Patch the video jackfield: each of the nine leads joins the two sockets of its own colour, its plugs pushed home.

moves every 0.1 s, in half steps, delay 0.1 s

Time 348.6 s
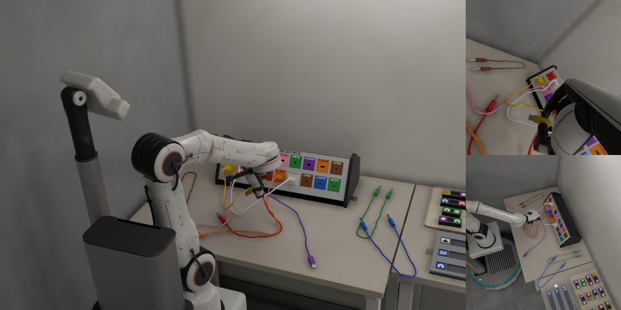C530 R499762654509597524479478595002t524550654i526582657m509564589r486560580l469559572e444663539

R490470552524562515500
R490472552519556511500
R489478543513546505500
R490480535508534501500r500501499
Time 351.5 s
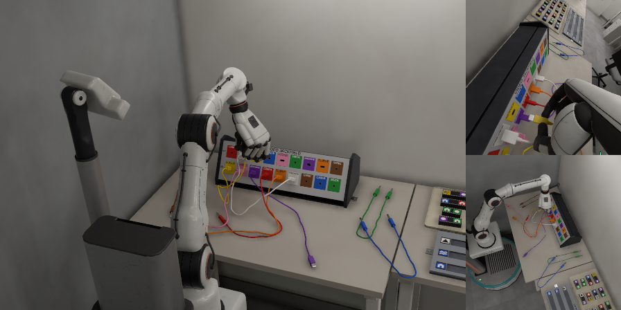C530 R494754693471594517576534445002t524550654i526582657m509564589r486561579l469559572e462676594

R514520532489506507500
R513518530489506507500
R507510517494504504500
R502502505499502502500
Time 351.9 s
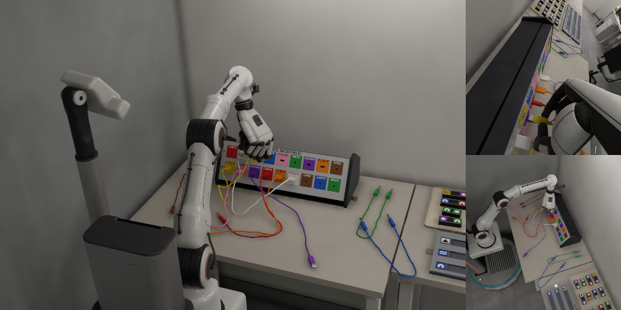C530 R496759700467594510572532439002t524550654i526582657m509564589r486561579l469559572e466688608

hold
R501498498
hold
hold
R502500501503500499500
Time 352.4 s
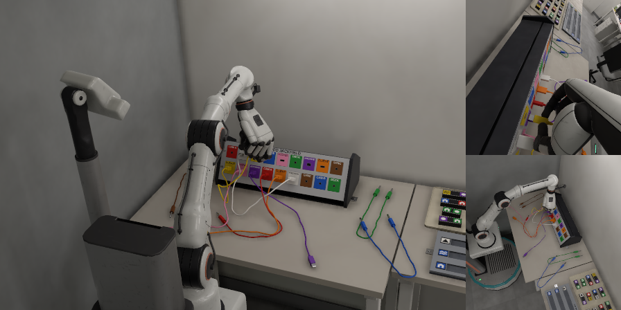C530 R496759700467594511572533439002t524550654i526582657m509564589r486561579l469559572e466688608

R502502505
R504504508503498497500
R506506508
R504504506
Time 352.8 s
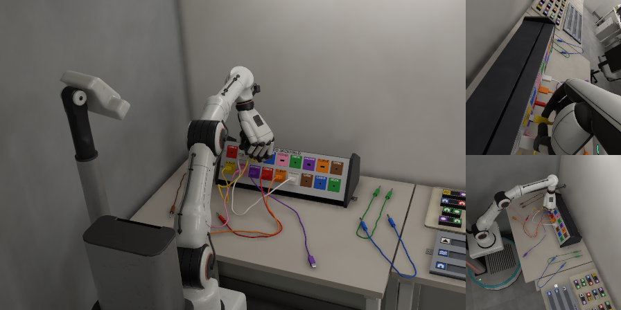C530 R497760701468594512573533440002t524550654i526582657m509564589r486561579l469559572e466688609

R503502503
R503502503
hold
hold
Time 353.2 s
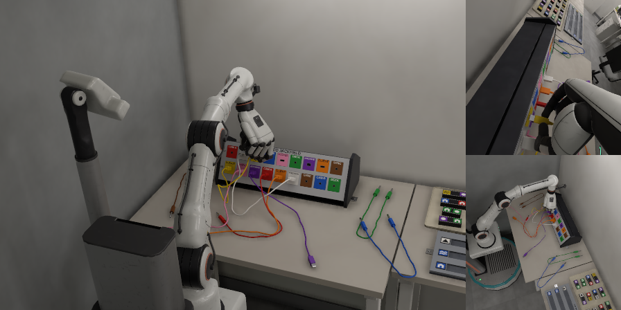C530 R497760702468594513573533440001t522550653i525582657m509564589r486561579l469559572e466689609

R499496497t505514494
R497492490t505516493i503482490
R495490485i504482490
R495490483
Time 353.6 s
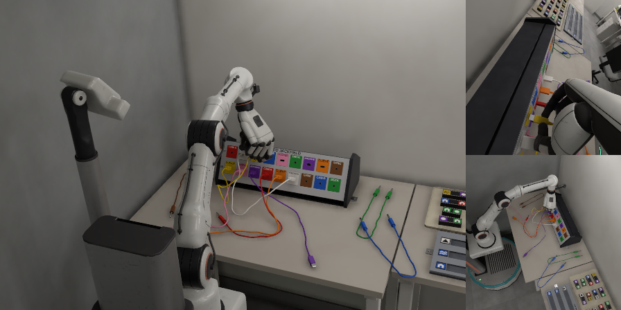C530 R497760701468594513573533440001t524550653i525582657m509564589r486561579l469559572e466688608

R496492488
hold
hold
hold
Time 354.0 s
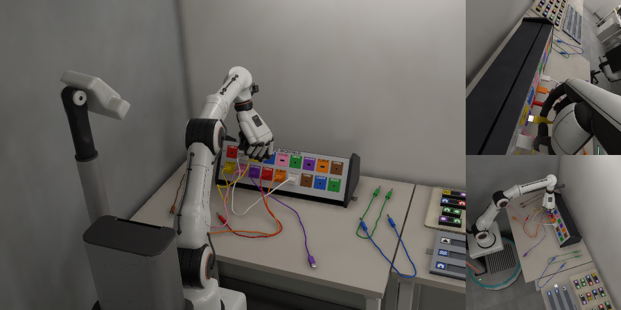C530 R496759699468594513573533440001t524550653i530582657m509564589r486561579l469559572e465686606

R502500501497506497500
R501504503496512494500
R502506507496512494500t505517493
R506506508497508497500
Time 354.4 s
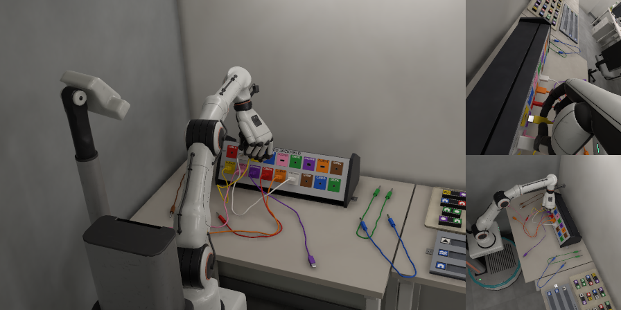C530 R496760700472595512570529435001t524550653i530582657m509564589r486561579l469559572e465689610

R506506506499506502500
R505502504502504505500
R503500503500498500500
R501500503498494493500
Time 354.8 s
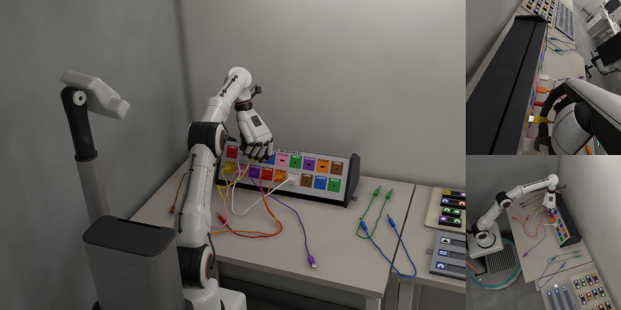C530 R497760701471595513567530432001t523551653i530582657m509564589r486561579l469559572e466691611

R502500501499498496500t507516493i500481489
R502500501501502503500
hold
R502500501501500503500t506517492i492482488
